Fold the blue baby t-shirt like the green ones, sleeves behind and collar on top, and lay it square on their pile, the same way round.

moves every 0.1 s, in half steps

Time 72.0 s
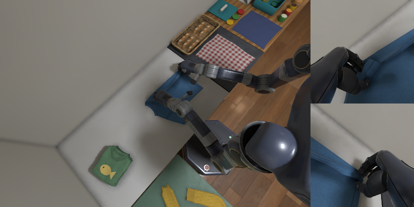C569 R537726392481596518430474566021t515528624i521564625m504565625r488564622l472566610e643694350 L501725345480596519570527434026t514474624i521436625m504433626r488435622l472434609e573694252

R500496500487500486500t500498500m500503500r500505500e485484566 L501496502485500487500t501500500m500499500
R502496499487500486500t500497500i500504500m500504500r500504500l500504500 L500496500485500485500t501503500i500495500m500497500r500494500l500494500
R502496499487500486500t500497500i500503500m500503500r500503500l500503500 L500496500486500484500i500496500m500497500r500496500l500496500
R500498500487500486500t500497500r500502500l500503500 L500496500487500486500t500503500i500497500r500497500
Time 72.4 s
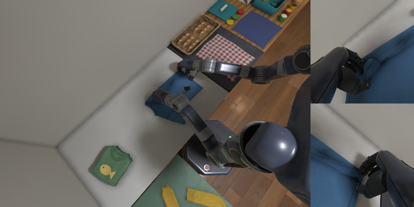C569 R537725392492599508428488568028t515526624i521568625m504569625r488569622l472571610e639690362 L501724345492599509572512432032t515476624i521430625m504430625r488429622l472427610e569695259

R500498500488500488500t500497500i500502500m500502500r500502500 L500498500488500488500i500497500m500497500r500498500l500498500
R502496499489500490500r500502500 L500498500489500490500t500502500
R504498498489500490500 L500498500489500490500r500499500
R502498499
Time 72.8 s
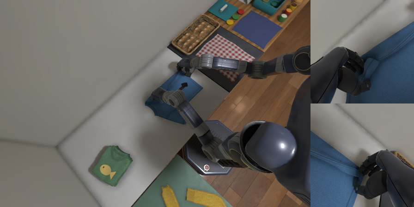C569 R537725392500600500427500569032t515523624i521570625m504570625r487571622l472572610e635688368 L502724345500600500573500431036t515478624i521428625m504427625r488428622l472426610e564694265

hold
hold
L502498499
R502498499500500500500 L502498499500500500500t500501500i500499500m500499500r500499500l500498500
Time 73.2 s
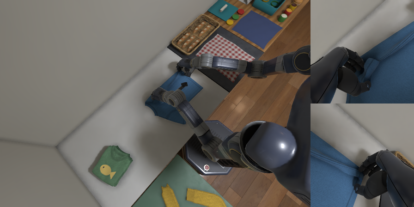C569 R537725392500600500427500569032t515523624i521570625m504570625r487571622l472572610e635687369 L502724345500600500573500431036t515479624i521428625m504427625r488427622l472426610e564694265

R500500500496500495500 L503500501496500495500
R499502498492500492500 L505500502492500492500t500502500i500498500m500498500r500498500l500497500
R498502496491500491500 L507502501491500491500t500502500r500498500
R500502496491500491500 L510502498491500491500t500503500i500498500m500498500r500497500l501498500
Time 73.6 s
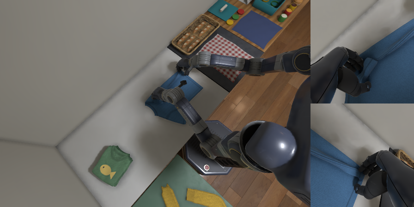C569 R537726391506600494428508568032t515523624i521570625m504570625r487571622l472572610e632686372 L503725345506600495573492432040t515480624i521426625m504425626r487425622l472423610e562694268

R504500494492500492500 L511500495492500492500r500498500
R508500494495500494500 L515502493495500494500t500502500i500498500m500498500r500498500l500498500
R510500489496500495500 L517500490495500494500
R515500485496500495500 L519500485496500495500t500502500i500498500m500498500r500499500
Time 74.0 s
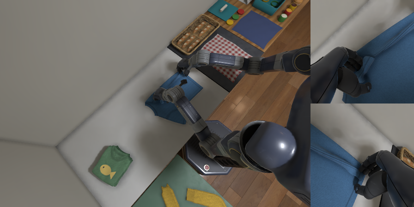C569 R539726389510599490428514568032t515523624i521570625m504570625r487571622l472572610e630685373 L506725343511599490572485432044t515482624i521424625m504423626r487423622l472421610e561694269

R519502483 L522500481497500497500r500499500
R520502480 L526500480497500497500
R520500480 L527500477
R522500479 L528498474
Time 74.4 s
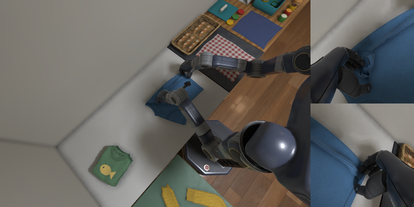C569 R543726386511599490428515568032t515523624i521570625m504570625r487571622l472572610e633687369 L512725339512599488572483433047t515484624i521423625m504422626r487422622l472421610e564694266

R523498479 L527498473
R523498479e519510483 L529500472
R522496479501500502500 L529500472
R520494480503500503500 L527498473t500499500m500501500r500503500l500502500
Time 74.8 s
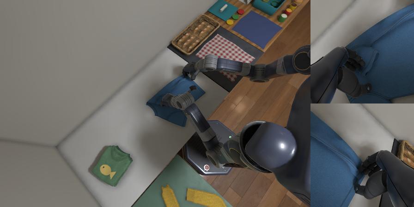C569 R548726381510599490428514568032t515523624i521570625m504570625r487571622l472572610e638690364 L518725333512599488572483432047t515484624i521423625m504422626r487422622l472421610e569695259

R518492481503500503500 L524496474503500501500t501494500i500503500m500502500r500506500l500506500
R519492483503500503500 L524494474503500503500t500498500i500502500m500503500r500502500l500501500
R517490484503500503500 L522490475503500503500t501495500i500503500r500504500l500504500
R515488485t501501500r500497500l500497500 L519490478503500503500t500501500i500501500m500501500r500499500l500499500
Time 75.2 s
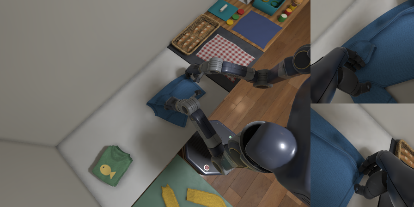C569 R551724378508599493428511568032t515523624i521570625m504570625r487571622l472572610e641692357 L523724328510599491572486432040t515480624i521425625m504425626r487427622l472425610e573694251

R516486486501500502500m500499500r500499500l500500499 L518488481503500503500t500501500m500501500r500499500
R514484487503500503500m500500501r500497500l500498500 L517486484502500504500t500501500r500501500l501501500
R511484486t500505499i500498500m500499500r500496500l500496500 L515484485502500504500i500501500m500501500r500499500l501500500
R512484488501500502500t499500500i501500500r500499500l500499500 L513484485503500503500i500501500r500501500
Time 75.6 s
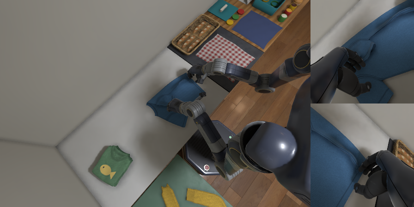C569 R554721375506600494428509568029t515526624i521569625m504570626r488567622l472569609e643694350 L526721324508599493573489432040t515481624i521426625m504426626r487427622l473425610e576693246

R512486492501500502500t500504499i500498499m500498499r500501500l500501500 L511484486503500503500t500495500i500503500m500502500
R509486491t500498501i500501500m500499500 L510484487503500503500t500498500i500502500
R508488492503500501500t500503500i500498500m500499500 L509484490t500496500i500502500l500501500
R508488492t501506499i500496500m500498500 L506486493501500502500t500501500i500499500
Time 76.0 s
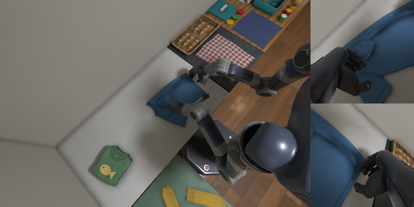C569 R556718374505600495428507569027t515527624i521568625m504568625r487569622l472571609e644694346 L528717322506600495573492432035t515478624i521428625m504428626r487427622l473425610e578692243

Rt500499500i500499500m500499500 L505492496501500502500i500499500
Rm500501500
Rm500501500
hold
hold
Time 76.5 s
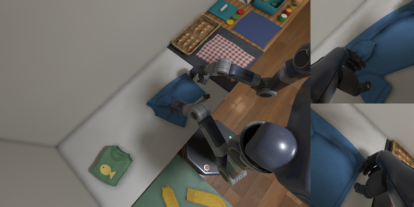C569 R556717373505600495428507569028t515525624i521568625m504568625r487569622l472571609e644694345 L528717322505600495573493432037t515479624i521427625m504428626r487427622l473425610e579691242

hold
R503498497t500502500r500497500l500497500 L502500495500502500500t500495500i500505500m500505500r500505500l500503500
R505498491500502500500t501511498i500495499m500497499 L503500492501504502500
R508500488500506500500t500503500i500499500m500499500 L504500489501506502500i500505500m500505500r500505500l500503500
R510500483501508502500t501511497i500494499m500497499 L505500487501506502500i500502500m500501500l500504500
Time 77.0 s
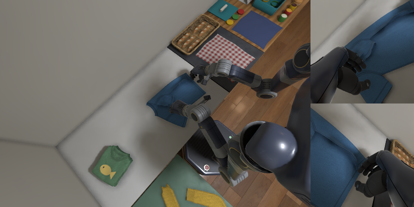C569 R557717372505600495429507570019t515532623i521565625m504567625r487566622l472568609e644694342 L528717321505600495571493430028t515474624i521432625m504432626r487432622l473428610e580691240

R513500479501508502500t500497501i500500501m500499501 L508500483503508501500t501490498i500505499m500503499
R514500476503508501500t500504499i500499500m500499500e495496410 L510502483503510501500t500498500i500501500m500501500r500501500
R515502474503508503500t499494502i500502501m500500501 L509504481503510503500t500492498i500505499m500503499
R516502473503508503500 L510504478503510503500t499504501i500499500m500499500
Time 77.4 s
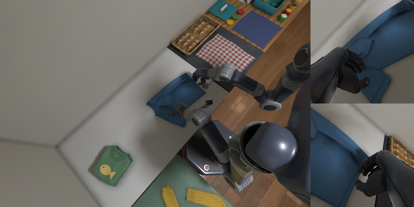C569 R559718367503600496434505575017t515533623i521564625m504566625r488566622l472568609e643693323 L530717317503600497566496425020t516469624i521435625m504434625r487433622l473431610e583688235

R517504470503508501500 L512506477503506503500
R518504472503506503500 L515508480503504503500
R521508473503504503500 L515510480503502503500
R520512471504502505500 L515514480504500505500
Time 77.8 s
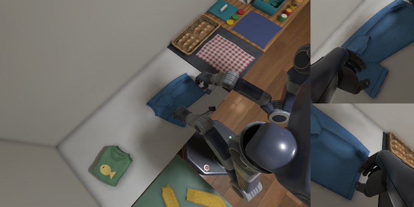C569 R563719361501600499437502578022t515529625i521565626m504566625r488566622l472568609e647688308 L532719312501600499563499422024t515472624i521434625m504433625r487433622l473431610e588684228

R518516472506500504500e537476460 L515520480506500504500
R517522475506500504500e535478471 L512522484506500504500
R512526484503500503500 L507522490
R508526492 L505524496
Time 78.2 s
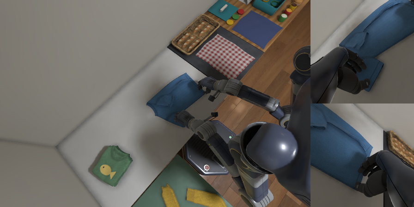C569 R567724356498600502437497578022t515528625i521565626m504566625r488566622l472568609e654684300 L535724309498600503563504422024t515473624i521434625m504433625r487433622l473431610e592678221

R504522498 L502522499
R502522499 L503518501
R502518499 L503514501
R502510499 L502510499
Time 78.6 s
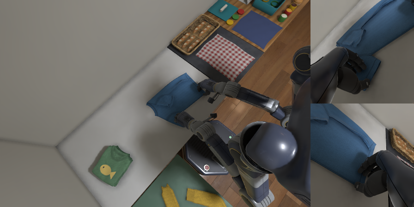C569 R567728356498600502437497578022t515528625i521565626m504566625r488566622l472568609e655683300 L535728309498600503563504423024t515473624i521434625m504433625r487433622l473431610e593678221

R500504500501500502500
R500502500
hold
Lt501501500
Rt501501500i500499500r500497500l500497500 Lt501499500i500502500m500502500r500502500l500502500
R500502500t501507498i500496499m500498499r500494500l500494500 L501504502t501493499r500505500l500505500
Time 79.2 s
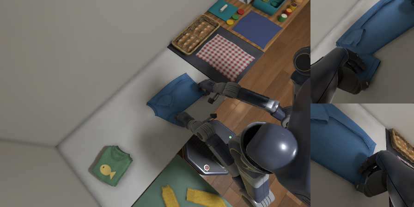C569 R567729356497600503437496578022t515528625i521565626m504566625r487566622l472567609e655683299 L535728309498600503563504423024t515472624i521434625m504433625r487434622l473432610e593678221

R499502503t502515496i500493498m500496499 L499504503t502483496i500507499m500504499
R497502503t502524492i499488496m500494498 L497504503t503472490i499513496m501507498
R497502503t503529487i499485494m500492497 L497502503t504469486i499516494m501509497r500503500l500502500
R498500505t503525487i499485494m500492497r500498500l500498500 L498500505i499513495m501508497r500503500l500503500
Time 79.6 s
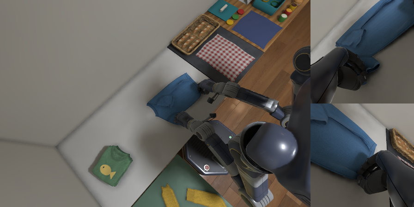C569 R566729356498600503437496578000t516545620i520558623m504560623r488560622l472562609e655683300 L534729310498600503563503423000t516452619i521441624m504440623r487438622l473436610e592678221

R498500505m500494498 Li500514495m500506498r500503500
R497500503t504522488i500484494m500495498r500497500l500498500 L499500503t503486493i500515495m500506498r500503500l500503500
R499500503i500483494m501495499l501498500 L499500503i499515494r500503500l500503500
R499500503t504522488i500482494r500497500l501497500 L497500503t503486493i498516494m500505499r500503500l500503500
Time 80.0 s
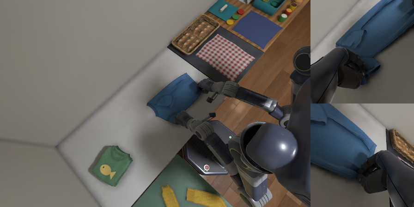C569 R566729357498600503437496578000t516548619i521559624m504556622r488557622l472560609e654684301 L534729310498600503563504423000t516446617i522443624m504444622r487442622l472440610e592679222

Rt504522488i499481493m501494499 Lt503487493i498515494r500503500l500503500
Rt503523487m500494498r500497500l500497500 L499500503t503489494
Rt503524486i497481492m500493497 Lt503486492i500517493m500506498r500502500l500502500
Rm500492497r500498500l500498500 Lt504483491i499518493
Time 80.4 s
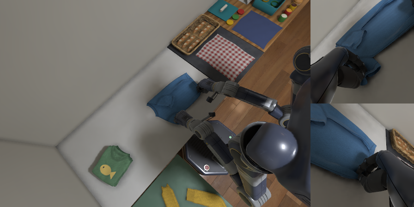C569 R565729357497600503437496578000t516549619i525556624m504556624r488554622l473556609e654684301 L533729311498600503563503423000t516447617i522443624m504446623r487445622l472443610e591680223

Rr500498500l500498500 Lt504483490i499518492
Ri495482492 Lt504482489i498518492m501506497r500502500l500502499
Rt503524486 Lm501507497
hold
Ri500480491 Li502520491
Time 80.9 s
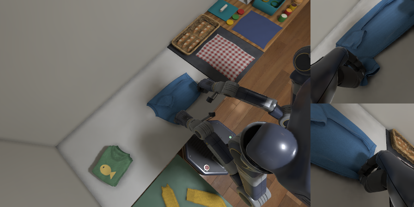C569 R565729357497600503437496578000t514549619i519557625m504556624r488552622l472554609e654684301 L533729311498600503563504423000t515446618i517442625m504446623r487447622l472446609e591680223

Rm501491496
hold
Lt504482489i497517492
hold
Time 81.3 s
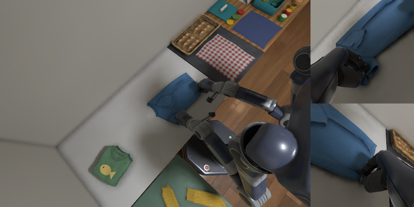C569 R565729357497600503437496578000t512549619i517558625m504557624r488552622l472554609e654684301 L533729311498600503563503423000t516445617i525448623m504446623r487448622l472446609e591680223

Li495514494
R501502502 Li495510496m501508497r500501500l500501500
L501500502t503489494
L501502502i497509496r500501500
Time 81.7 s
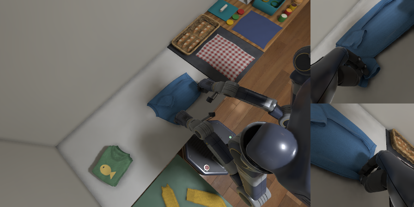C569 R565729357498600503437496578000t512549619i517558625m504557625r488552622l472554609e654684301 L533729311498600503563503423000t515439614i523452622m504449622r487448622l472446609e591680223

Lt500517510i498497503m500500503r500505500l500504500
Lt500517510i498497503
L500500500i498499502m500501502l501504500
Lt501512507i499503500m500504501
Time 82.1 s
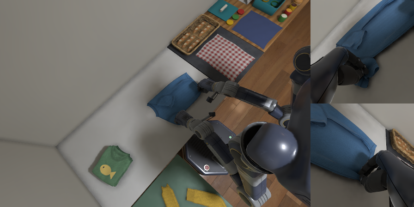C569 R566729357497600503437496578000t512549619i517558625m504557625r488552622l472554609e654684301 L533729311498600503563504423000t514442619i522448625m504450625r487453622l472450609e591680223

L500504500t501511506i499504499
Lt501509504i498504499m500501499
Lt503493497i497515495m501507497
Lt505480488i496522490m502511494
